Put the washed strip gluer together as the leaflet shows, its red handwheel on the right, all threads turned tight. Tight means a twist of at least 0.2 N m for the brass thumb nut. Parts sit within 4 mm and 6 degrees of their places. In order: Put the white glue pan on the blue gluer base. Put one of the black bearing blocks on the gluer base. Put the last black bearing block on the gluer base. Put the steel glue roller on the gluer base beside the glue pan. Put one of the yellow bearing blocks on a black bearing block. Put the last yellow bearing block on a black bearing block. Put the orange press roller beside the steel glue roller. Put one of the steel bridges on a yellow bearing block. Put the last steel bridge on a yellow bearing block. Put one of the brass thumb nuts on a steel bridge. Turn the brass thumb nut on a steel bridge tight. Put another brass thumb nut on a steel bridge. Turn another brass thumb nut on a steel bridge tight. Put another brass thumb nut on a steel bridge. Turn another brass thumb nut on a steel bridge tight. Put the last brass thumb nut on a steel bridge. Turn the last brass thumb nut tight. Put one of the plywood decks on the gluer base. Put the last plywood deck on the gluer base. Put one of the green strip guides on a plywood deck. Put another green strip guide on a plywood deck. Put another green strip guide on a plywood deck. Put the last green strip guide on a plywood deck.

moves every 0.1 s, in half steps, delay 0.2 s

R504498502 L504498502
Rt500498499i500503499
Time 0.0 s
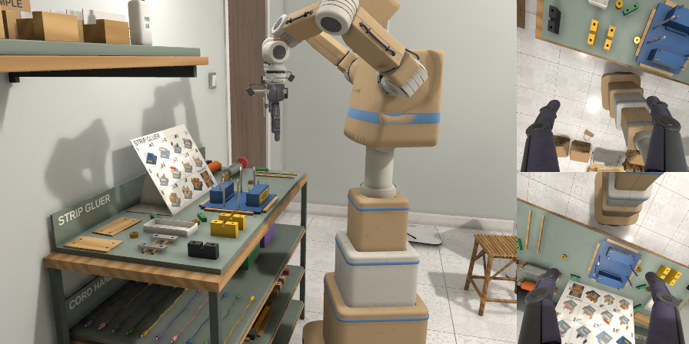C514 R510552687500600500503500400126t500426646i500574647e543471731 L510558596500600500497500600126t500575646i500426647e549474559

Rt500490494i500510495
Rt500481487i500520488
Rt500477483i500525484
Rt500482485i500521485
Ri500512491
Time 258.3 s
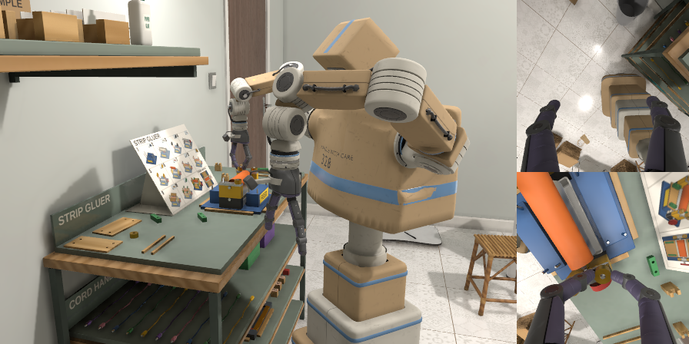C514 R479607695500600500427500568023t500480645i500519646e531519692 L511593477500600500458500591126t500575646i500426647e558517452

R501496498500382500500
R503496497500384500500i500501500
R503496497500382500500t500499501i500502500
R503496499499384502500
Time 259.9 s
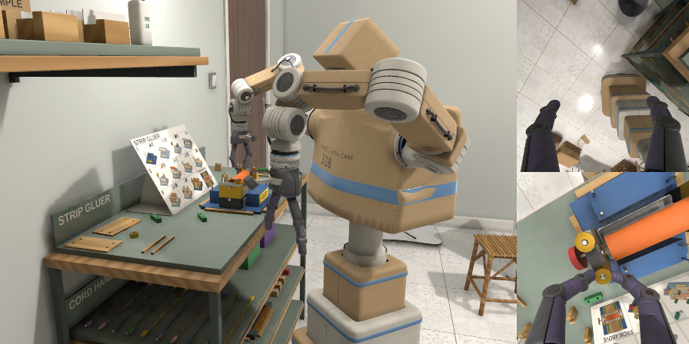C514 R479607695500600500416500445018t500483646i500517646e530513689 L511593476500600500458500591126t500575646i500426647e558517452

R503496499501554503500
R503496499500522500500
hold
hold
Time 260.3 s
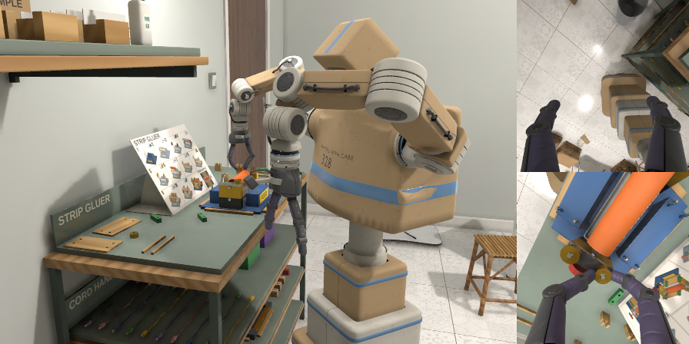C514 R479607695500600500404500473019t500482646i500518646e530515690 L511593476500600500458500591126t500575646i500426647e558517452

R503496499500542500500
R503496499500574500500
R503496499500560500500
Rt500528485i500460477
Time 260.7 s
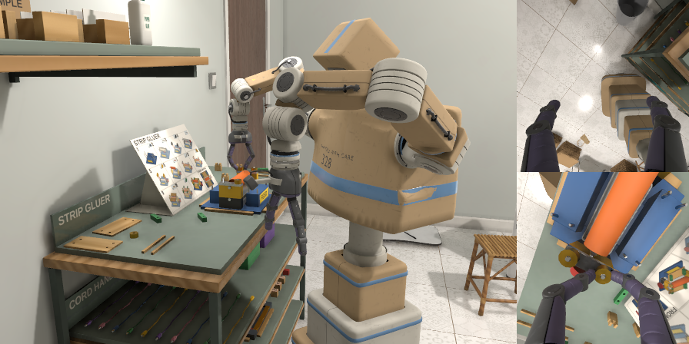C514 R479607695500600500400500497019t500482646i500518646e530516691 L511593476500600500458500591126t500575646i500426647e558517452

R502496501502508501500t500530484i500459475
R502496505t500529485i500460476
R504496506502508501500i500461476
R504496506502540501500
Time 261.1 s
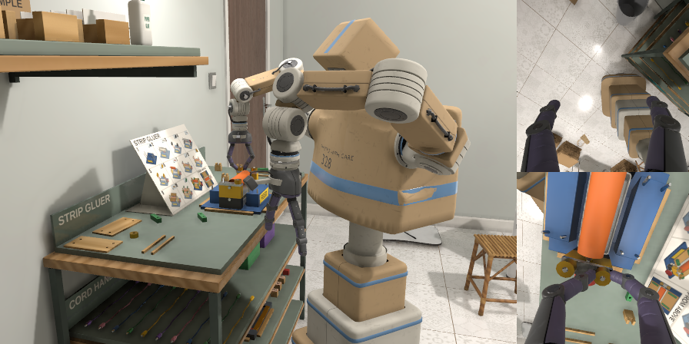C514 R479607694500600500400500508018t500482645i500517646e530517691 L511593476500600500458500591126t500575646i500426647e558517452

R504496506500568500500t500528485i500462477
R503496508500556500500
R507496510502526501500t500526486i500463478
R507496510
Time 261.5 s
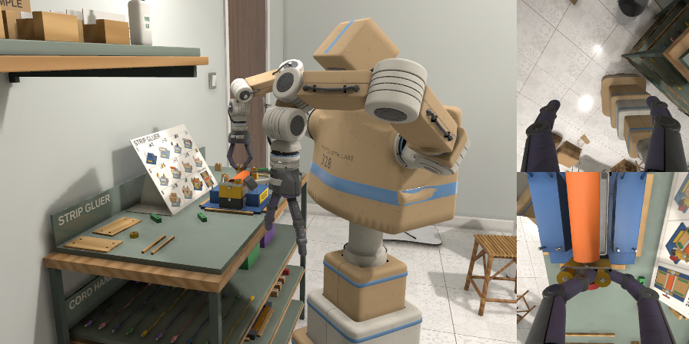C514 R479607693500600499408500539018t500483645i500517646e531519692 L511593476500600500458500591126t500575646i500426647e558517452

hold
Rt500521491i500470485
Rt500507497i500489496
Rt500499500i500501500
Rt500497500i500503500
Rt500496500i500504500
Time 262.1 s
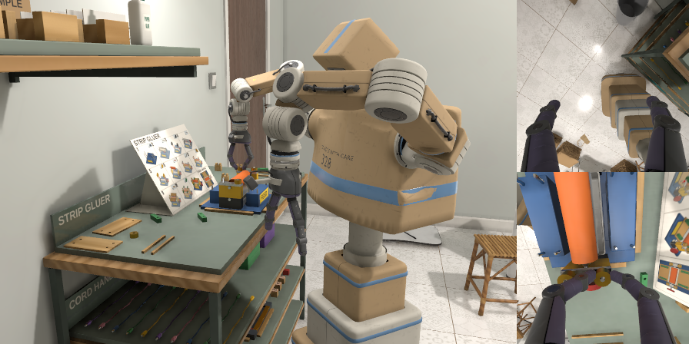C514 R479607694499600500409499542020t500482646i500518646e531519692 L511593476500600500458500591126t500575646i500426647e558517452

hold
hold
Rt500499500i500502500
Rt500499500i500502500
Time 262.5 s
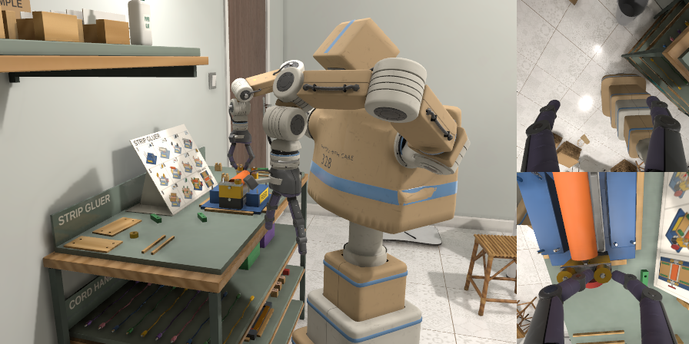C514 R479607695499600500410499543028t500477646i500521646e531519692 L511593477500600500458500591126t500575646i500426647e558517452

hold
Rt500499500
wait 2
R503476499
R503456499e499468482
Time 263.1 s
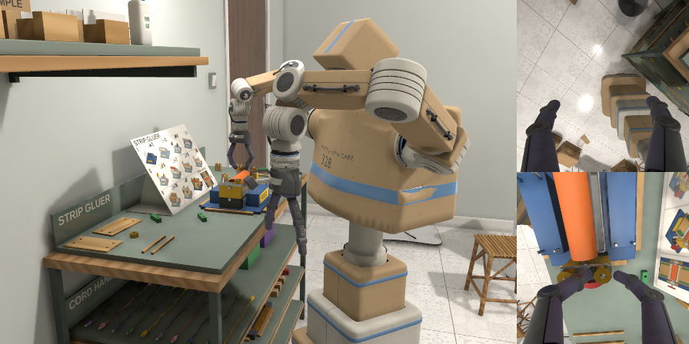C514 R479607695499600500409499542031t500476646i500523646e531519692 L511593476500600500458500591126t500575646i500426647e558517452

R503448497e499456473
R503452497e500464476
R503470499
hold
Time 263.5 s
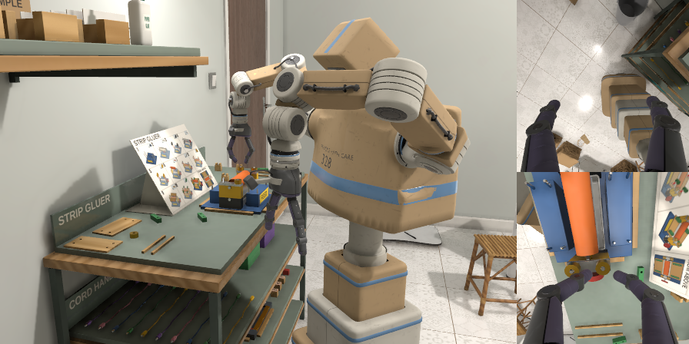C514 R479598695500600501409499542031t500476646i500523646e532511688 L511593476500600500458500591126t500575646i500426647e558517452

hold
hold
B501501501
B506505506
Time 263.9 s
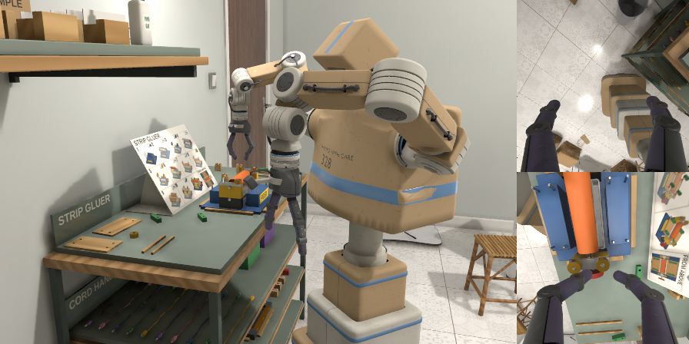C514 R479597695499600500409499542031t500476646i500523646e532511687 L511593476500600500458500591126t500575646i500426647e558517452

B515514515
B526523526
B534531535
R499494493 B538536540
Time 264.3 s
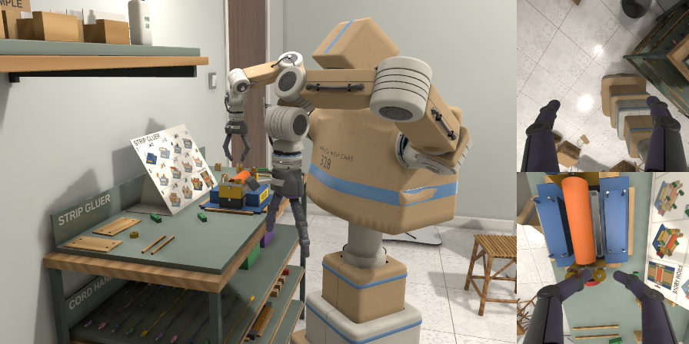C514 R471597684499600500408499539031t500476646i500523646e524511678 L512593467500600500454500589126t500575646i500426647e560518444

B540538541
B539537540
B533531534
B524522525
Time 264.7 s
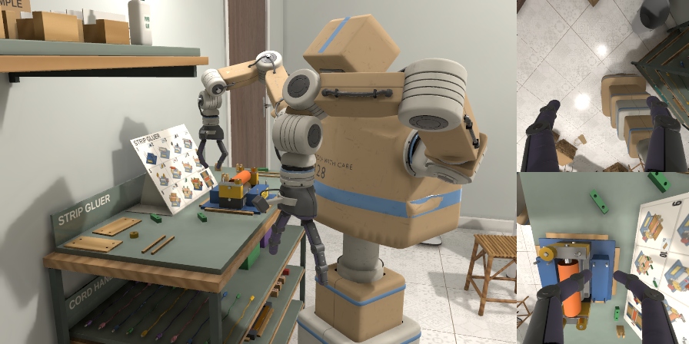C514 R450597649500600500404500528031t500476646i500523646e504511650 L516593438500600500444500583126t500575646i500426647e566517422

B514513515
hold
hold
hold
